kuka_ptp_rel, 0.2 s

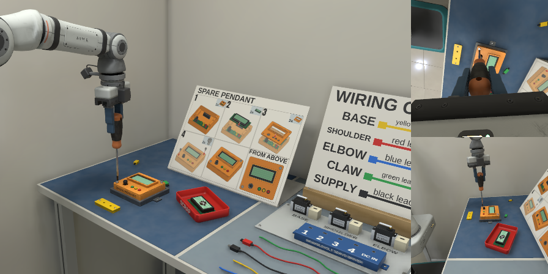R joints -6 12 91 0 77 82, 547 50 205, 0 0 -100, 97 25 0, 32. Torso joints 370. Camera -247 -787 566, 79 52 -32, 56 -83 2

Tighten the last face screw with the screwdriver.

PTP_REL {A1 0.54, A2 0.39, A3 -2.44, A4 0.24, A5 2.19, A6 -10.38}
GRIP(21.8)
